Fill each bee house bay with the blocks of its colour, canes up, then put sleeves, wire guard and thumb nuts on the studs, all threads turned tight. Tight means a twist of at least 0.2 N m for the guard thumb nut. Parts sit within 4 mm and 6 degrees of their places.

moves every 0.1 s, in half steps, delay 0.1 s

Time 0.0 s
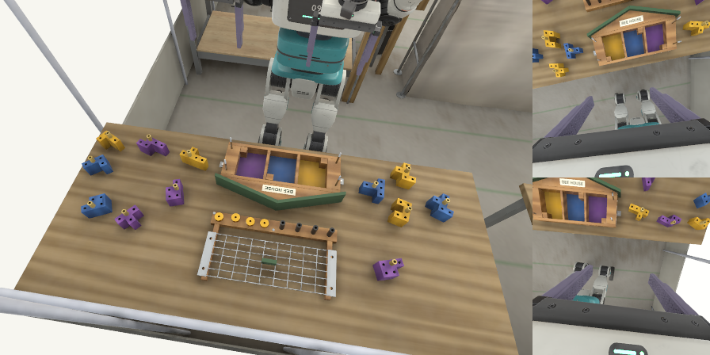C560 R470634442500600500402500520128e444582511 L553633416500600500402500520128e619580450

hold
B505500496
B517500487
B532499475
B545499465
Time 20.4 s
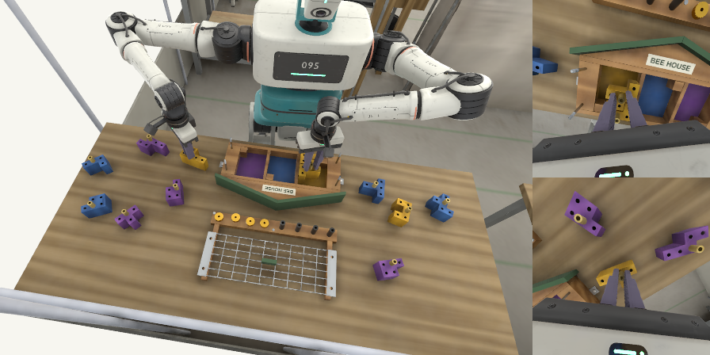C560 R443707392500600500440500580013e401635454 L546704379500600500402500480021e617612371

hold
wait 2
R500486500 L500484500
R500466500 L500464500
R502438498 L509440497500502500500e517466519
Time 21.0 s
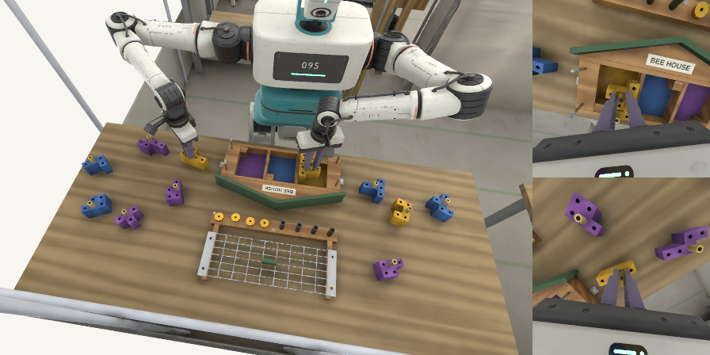C560 R443705392500600500440500580013e401635454 L546702379500600500402499480021e618611371

R507416497 L521428495500506500529
R522402489500498500500 L544440489500514500500
R544400481502496500500 L572462481502522498500
R572414469502494500500e507498380 L598482471502528498500
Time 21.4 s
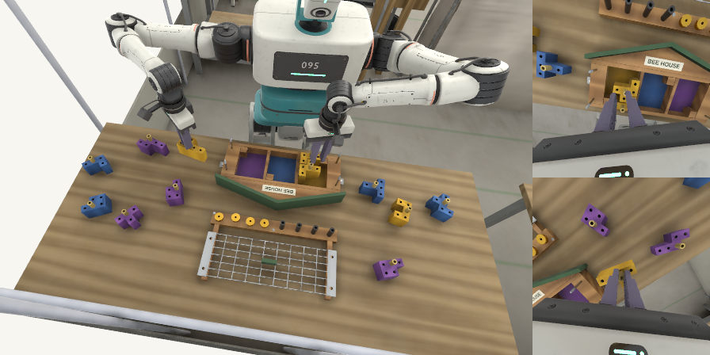C560 R446686390500600499439501579013e400636445 L553689378499600499401499487022e630607378

R594436460502494500500e521484358 L617496468500532500500
R609464455500492500500 L625502467500534500500
R617486454500492500500 L625502466498536498500
R620498457500492498500e563474372 L623502465498538498500
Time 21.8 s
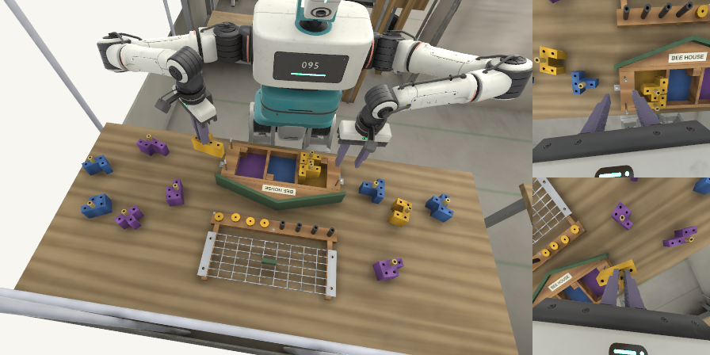C560 R467675382499600500435500576013e408632413 L579688371499600500401499511050e654615392

R620500461498492498500e573468388 L623502465500538498500
R619498465498492498500e581464402 L625500466500536498500
R621500469498490498500e589458413 L625500466498536498500
R620500473498490498500e593460424 L625500466498536498500
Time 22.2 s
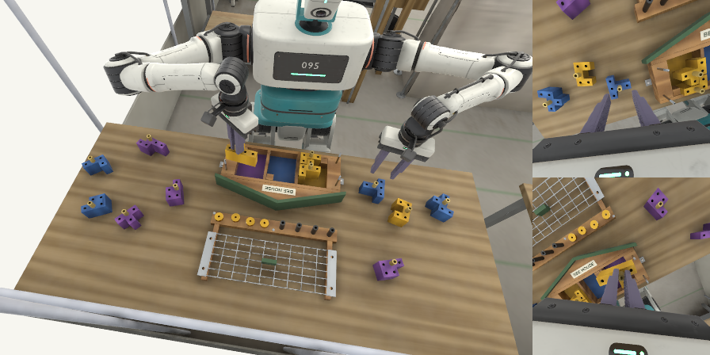C560 R493674373499600501430499572013e426624390 L605688363498600500408498538050e668625410

R619500477498492498500 L625500464499536496500
R621500481498492498500 L625500464499536496500
R620502483498492498500 L623502463498536498500
R618504487498492498500 L617510466498534498500
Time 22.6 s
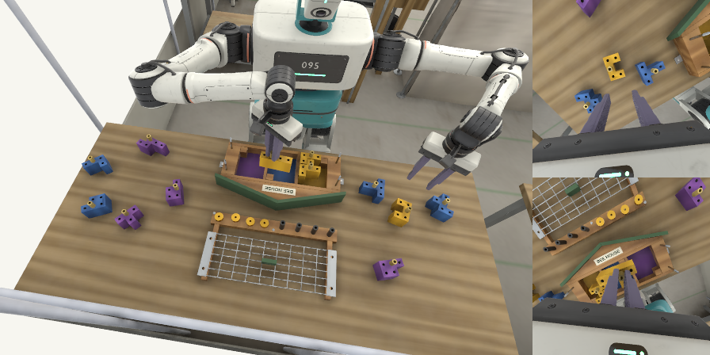C560 R516674369499600500426499568013e443620379 L629688357499600500419499559050e672629418

R611510492500492498500 L606520469498530498500
R590526494500492498500 L579538474498522498500
R568544495498494498500 L554548482499516496500
R539556496 L526542490
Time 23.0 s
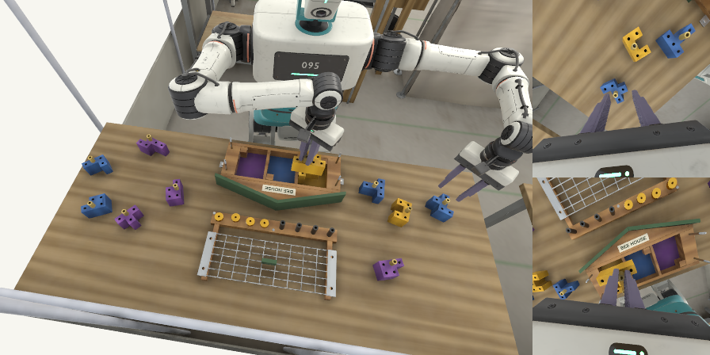C560 R541678368499600500422499563013e468621371 L652694351499600500435499576050e674633423

R517558497 L509528495
R504544499 L500512498
R502528500
R500512500 L500500500
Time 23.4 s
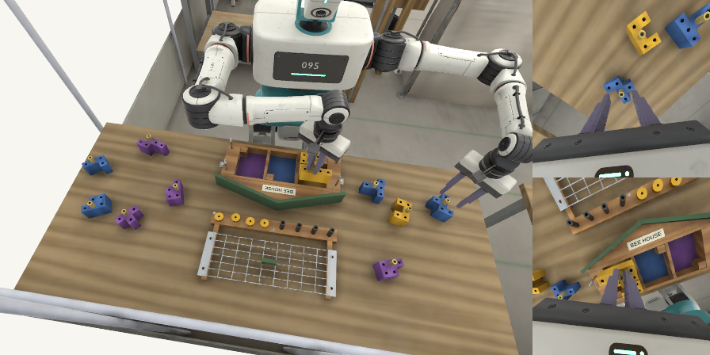C560 R545689367500600500422500563013e470626370 L655699350500600500437500577050e674634423

hold
hold
R500502500 L498508500500502502480
R500506498500498498500 L498518500
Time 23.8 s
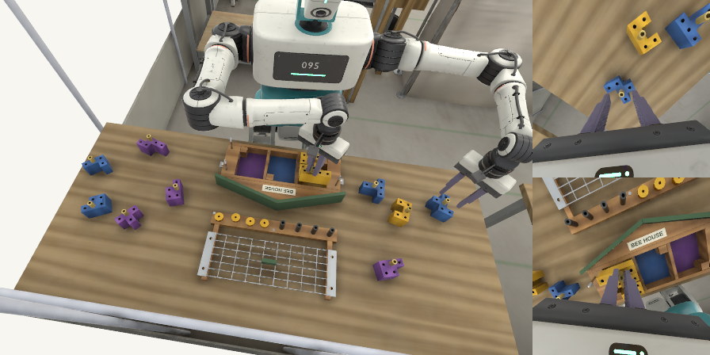C560 R545690367500600500422500563013e470627370 L654700350500600500437500578050e674634423

R500510500 L500528500
R500514500 L500532500e498498498
R500518502 L500528500e498496498
R499518504 L500518498
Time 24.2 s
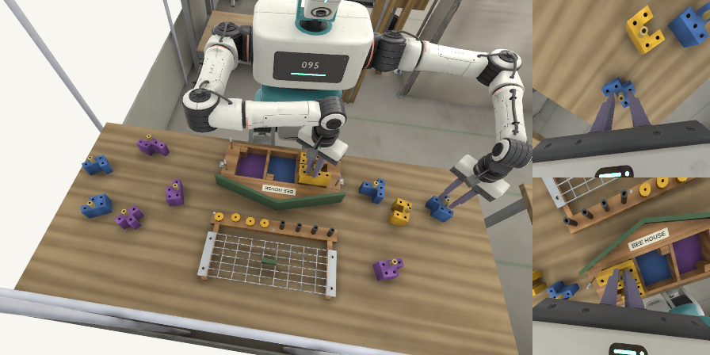C560 R545693367501600500421501562013e469628370 L654706350500600500437500578030e674634423

R500518502 L500510500
R500514500
R500508500
hold
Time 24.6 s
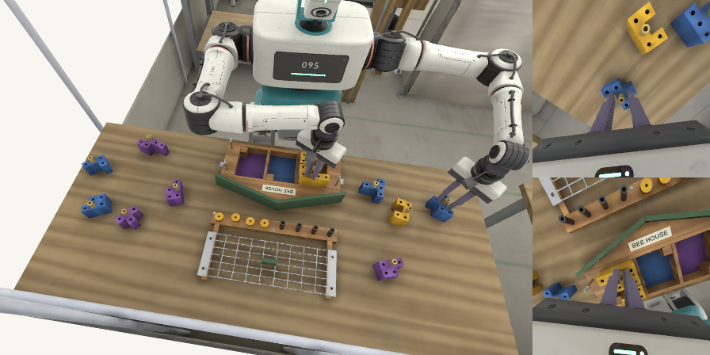C560 R545696367501600500421501562013e469630370 L654707350500600500437500578030e674634423

hold
R500510500 L500500500500500500470
R500522500
R500526500
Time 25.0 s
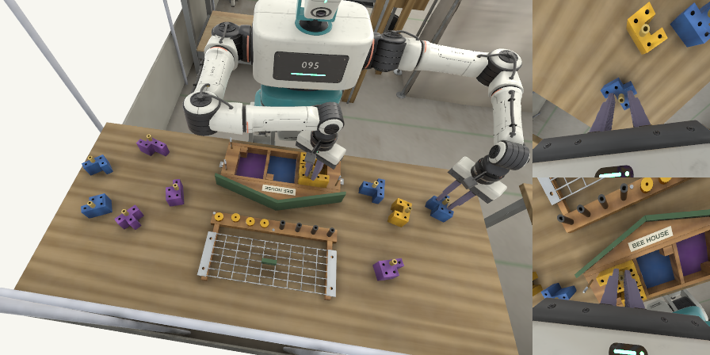C560 R545699367501600500421501562013e469631369 L654707350500600500437500578030e674634423

R500524500
R500520500
R498516498
R498510498
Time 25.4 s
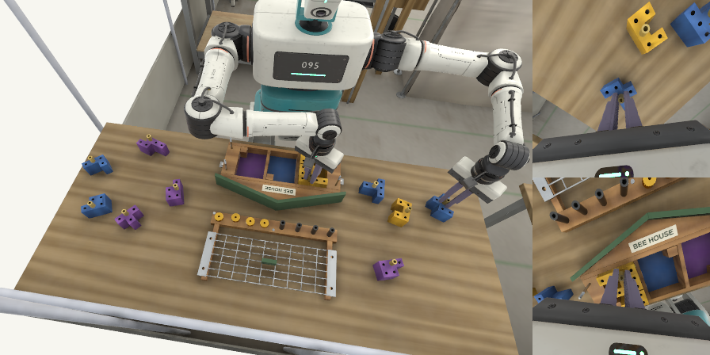C560 R545703367501600500421501562013e469634369 L654707350500600500437500578013e674634423

R498506500
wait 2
R500502500500500500510
R500502500500500502508
hold
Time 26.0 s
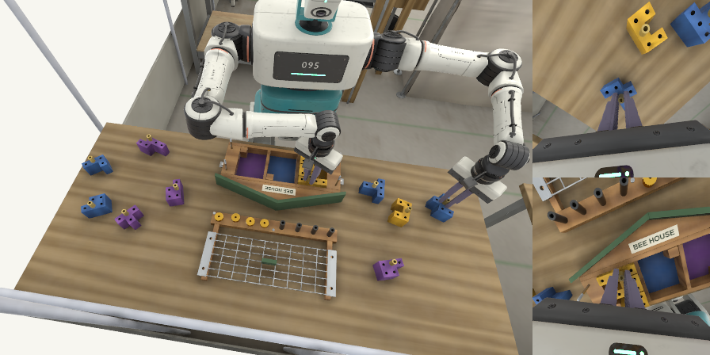C560 R545704367501600500421501562013e469634369 L654707350500600500437500578013e674634423

R500502500500500500500
hold
hold
hold
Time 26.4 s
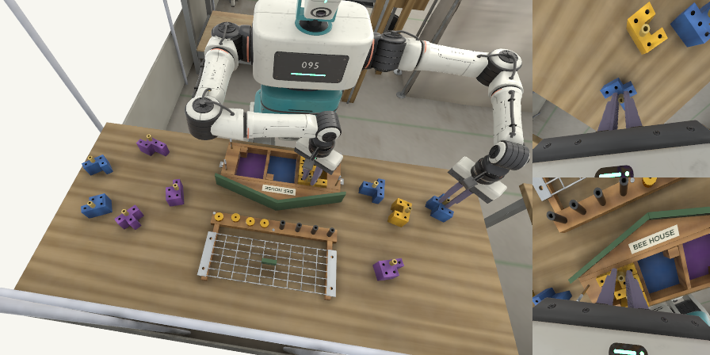C560 R545704367500600500421500562021e469634369 L654707350500600500437500578013e674634423

hold
R500484500 L498490500
R498466500 L494476501
R490452498500502500500e487468504 L475458506500498500500
R478450496500504500529 L454442509500496500500
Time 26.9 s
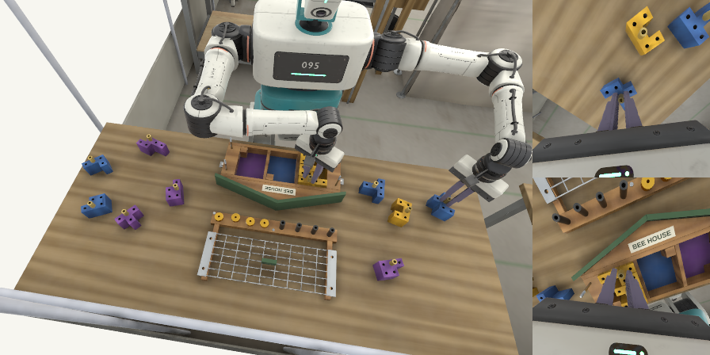C560 R544700367500600500422500562021e469632369 L653704350500600500437500578013e674634423

R451466492500506500500 L427430515500494500500
R423488488500510500500 L403428521502492500500
R397498485502512500500 L387428524502490500500e486468463
R381500483502514500500 L380430525502490500500e481458456
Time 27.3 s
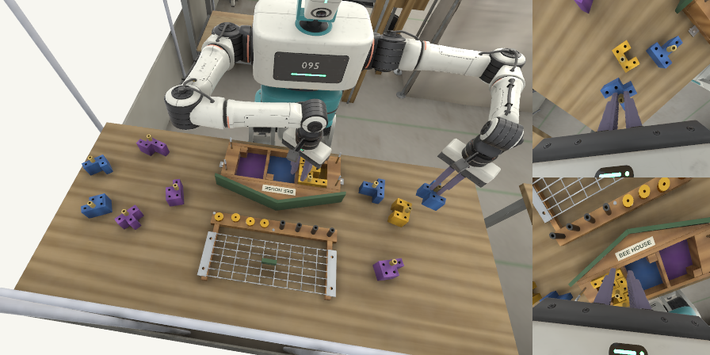C560 R532694365501600499425501567037e459628372 L636689354500600499433501574013e673631420

R373502484500516500500 L378436525502490502500e474454449
R371502483500516502500 L378446525502490502500e467452444
R371500481500516502500 L378464525500490502500
R371500481502516502500 L378482525500490502500
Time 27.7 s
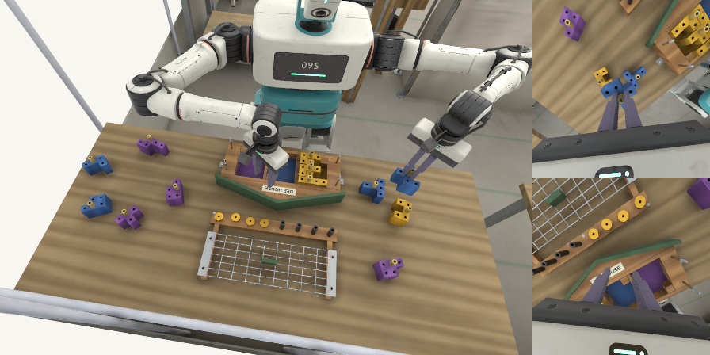C560 R504694361501600499434501575050e434630383 L610676359500600499428501569013e667621409

R371500481502518502500 L376492525502490502500
R373500482500518502500 L376498525502490502500e434454433
R371500481500516502500 L376500525502490502500e423454435
R371500481500516500500 L376500525500490502500e415458438
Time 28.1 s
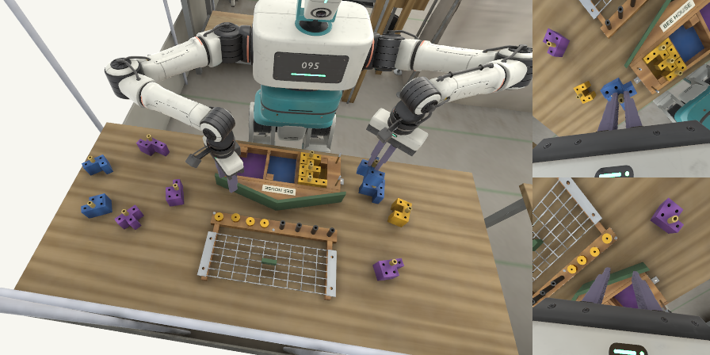C560 R476694357501600500444501583050e416632399 L584674365501600499423501563013e655612395

R374500480500516500500 L376502525500490502500e406464440
R374500480500516502500 L376500525500488502500e399464447
R371500481500516502500 L376500525501488504500e394470454
R371500481500516502500 L377502523499490504500e389476462
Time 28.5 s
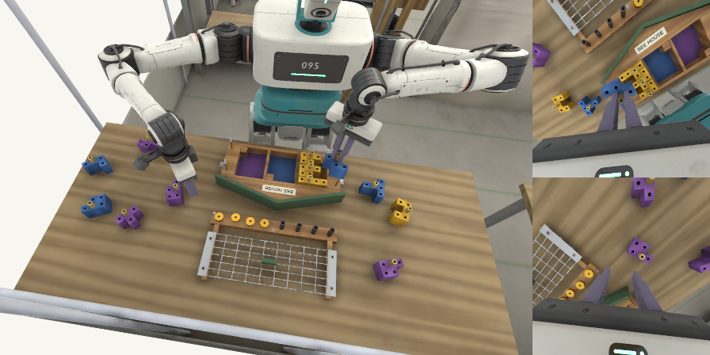C560 R444694352501600500456501590050e406634417 L554674371501600499417501556013e628601380

R371502481500516502500 L377512523500490502500e383484469
R373502482500516502500 L379526523500490502500e381494475
R373500482500518502500 L391546521500492502500e392508480
R372498479500518502500 L408560516499492504500e408520483
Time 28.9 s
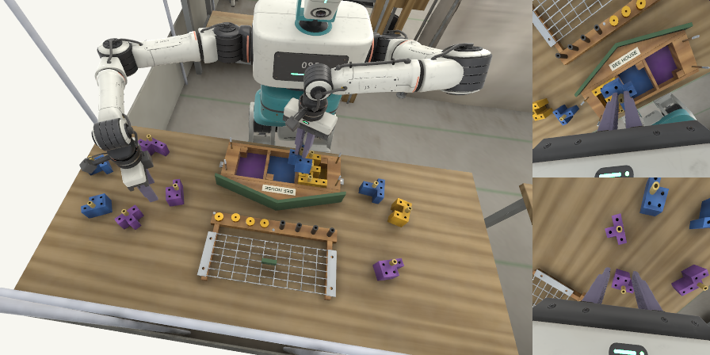C560 R420694349501600500466500594050e404635422 L532678376501600499414501550013e609599375

R372500479500516502500 L438566510e435526486
R376500478500516502500 L463562504e459526489
R382500481499516504500 L482546501500498502500
R392500480497514504500 L494528499
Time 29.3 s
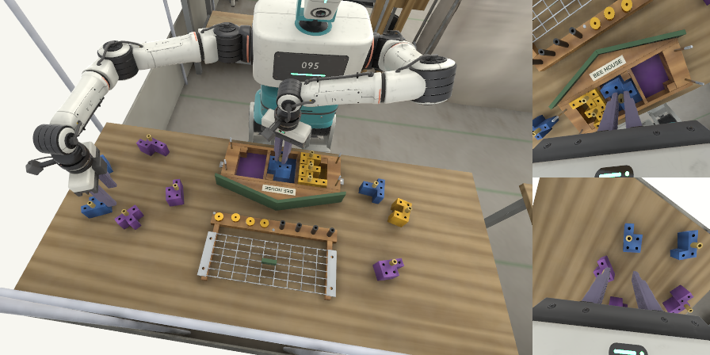C560 R389694345501600501479499598050e406634417 L520693378500600499412500547013e592605372

R417510485498510502500 L500512498
R445520487500506502500 L500504500
R473524490
R493522495
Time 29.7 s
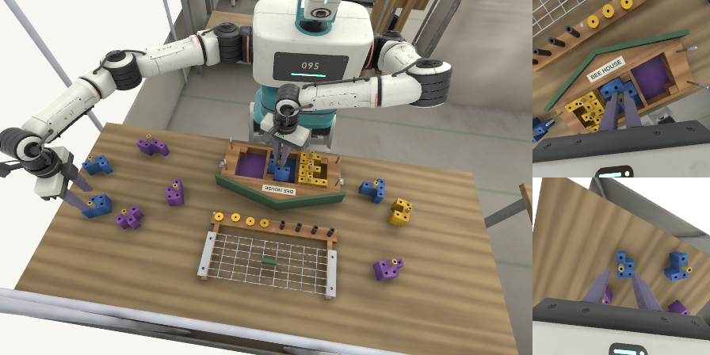C560 R376698343501600500485500599050e410635409 L520694378500600499412500547013e592605371

R500514498
hold
hold
hold
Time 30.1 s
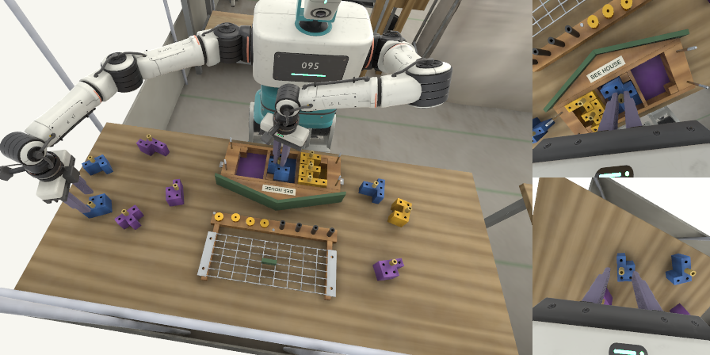C560 R376699343501600500484500599050e410636409 L520694378500600499412500547013e592605371

hold
R500508500500502502480 L500502500
R498518500 L500506500502502500500
R498526500 L500510500
R500530500 L500512500
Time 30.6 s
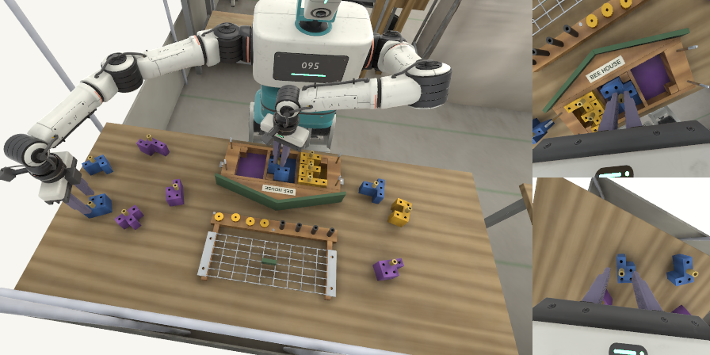C560 R375703343500600500485500599033e410637409 L520696378499600500412500548013e592606371

R502526500
R500520500 L500502500
R500510500
hold
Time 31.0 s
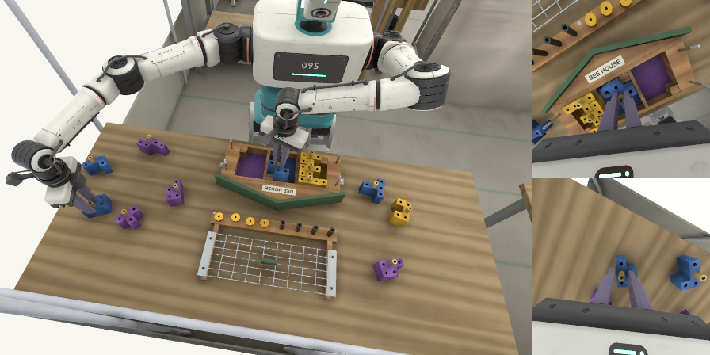C560 R375707343500600500485500599030e410638410 L520697378499600500412500548013e591607371

hold
R500500500
R500500500500500500470 L500502500
L500510500
L500520500
L500526500
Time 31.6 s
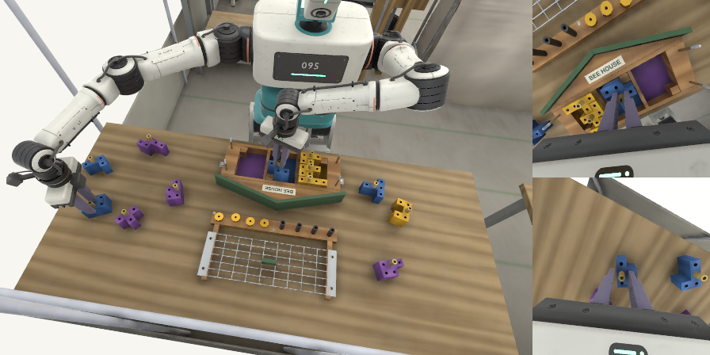C560 R376707343500600500485500599030e410638410 L520698378500600500412500548013e591608370

L500524500
L498520498
L498516498
L498510498
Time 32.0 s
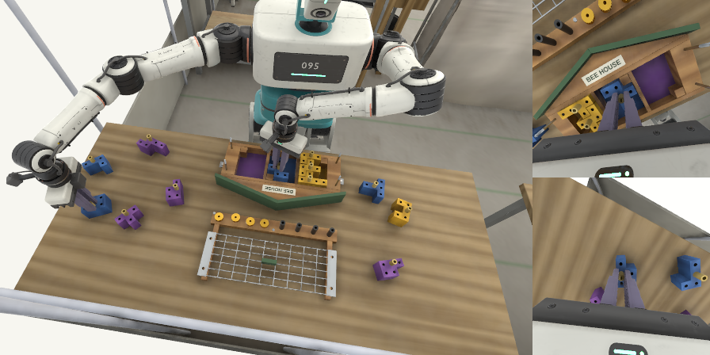C560 R376707343500600500485500599013e410638410 L519703378499600500412500548013e590610370

L498504498
L500502500
hold
hold
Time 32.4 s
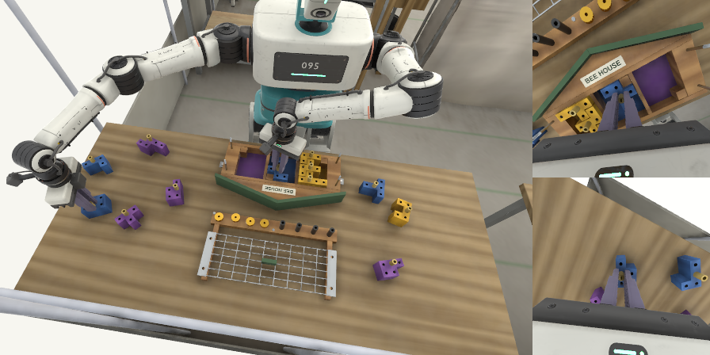C560 R376707342500600500485500599013e410638410 L519704377500600500412500548013e590611369

hold
L500502500500500500510
L500502500500500500508
hold
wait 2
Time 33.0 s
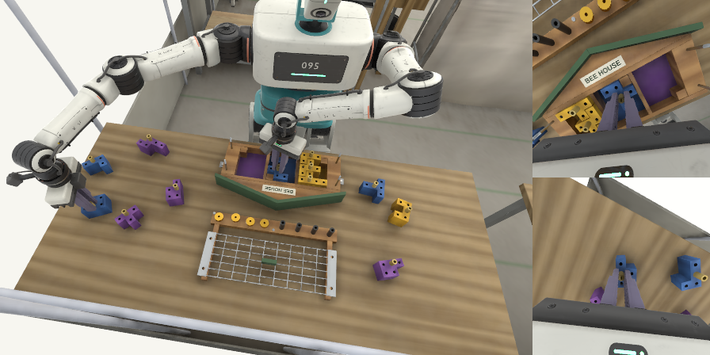C560 R376707343500600500485500599013e410638410 L519704377500600500412500548021e590611369

hold
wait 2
R500490500 L500484500
R504476501 L500466500e505478507
R520456503500496500500 L507442497500498500500e512466512
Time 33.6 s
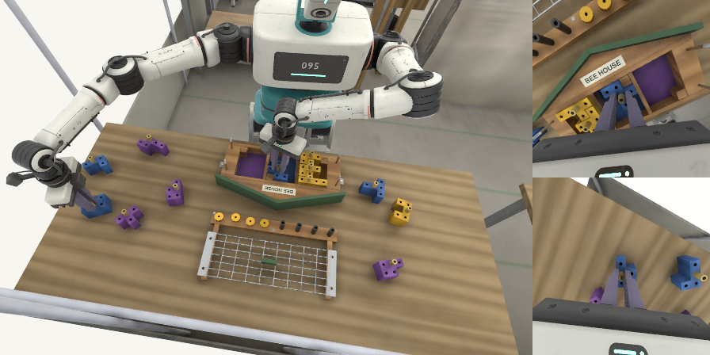C560 R376707342500600500485500599013e410638410 L519703377499600500412500548021e590611369

R539440508500492500500 L519428493500496498529
R566430515500486500500 L543438487500496500500
R592426521500480498500 L566460478500494500500
R612426524500478498500 L592480470500490500500
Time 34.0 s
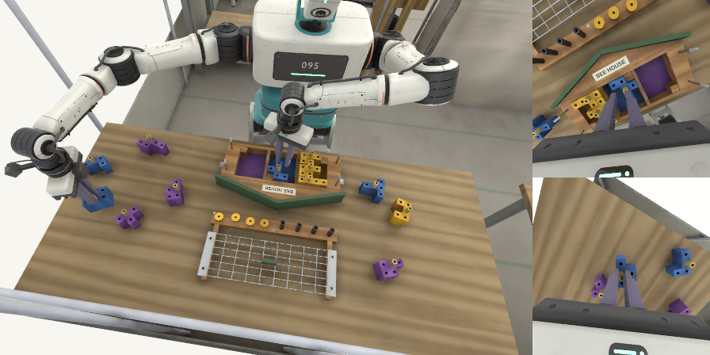C560 R384695344499600500479500598013e407634416 L524690376500600499411500546026e597604372

R621428526500476498500e492480527 L609494463502486500500e607498515
R625436526502474498500 L618502460502486498500
R627446529502474498500 L618502458500486498500
R625468526502474498500 L618500458498486498500
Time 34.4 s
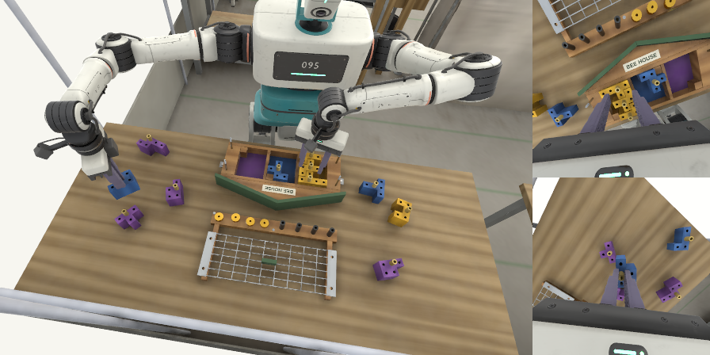C560 R412678350498600499460500592013e404631423 L549688367499600500407499537050e626605377

R625484526503476496500 L618500460500486498500e598516546
R627494527503476496500 L618500458500486498500e591518551
R627498527500474498500 L618500458500486498500e585524552
R628500525500474498500 L620500459500486498500e575526553
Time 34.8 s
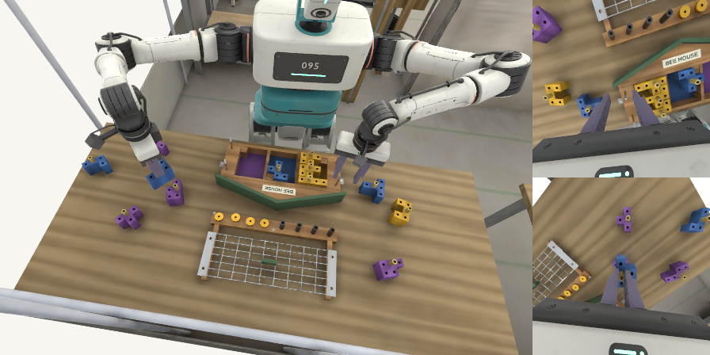C560 R436675355499600499446500584013e405630420 L572688359499600500404499528050e642608385

R628502525502474498500 L620500459500486498500e564526553
R628502525502474498500e529480444 L618500458498486498500e556526552
R628500525500474498500e536476439 L616502460498486498500e545526546
R627500527501474496500e545478432 L609510463500488498500e534526538
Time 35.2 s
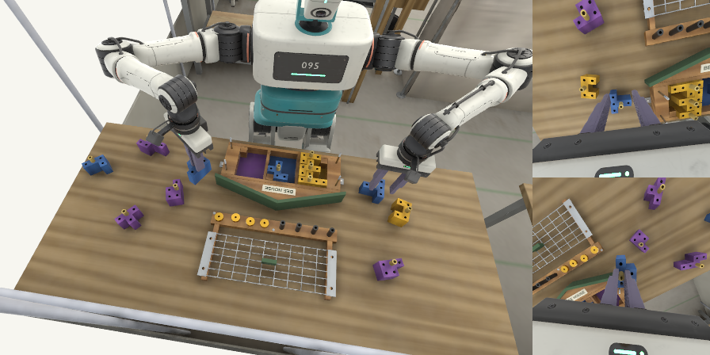C560 R466675362498600499429500570013e412625407 L601688349499600500401499516050e660616399

R627500527503474496500e557480426 L597522465500488498500e526524528
R626500524502476498500e569478422 L573540473498492498500
R628500525500476498500e579478424 L548550481498494498500
R625500526500474498500e586478429 L524542490
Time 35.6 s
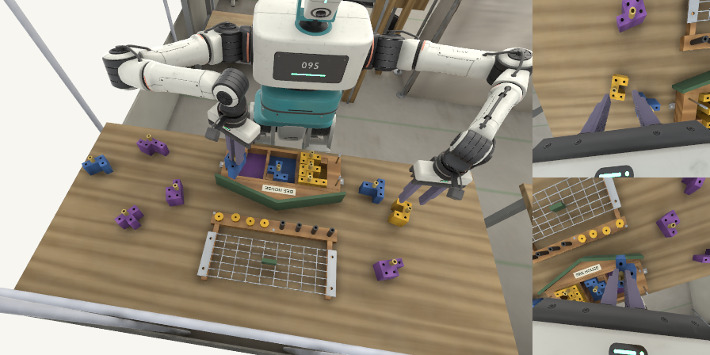C560 R493675367499600499417499556013e427620391 L620694343499600500400499509050e664621404

R623500526500474498500e594480434 L507526497
R620504523500476498500e601484441 L500512500
R612510522500478498500e597492451 L500504500500500500500
R588526518500482498500e579504464
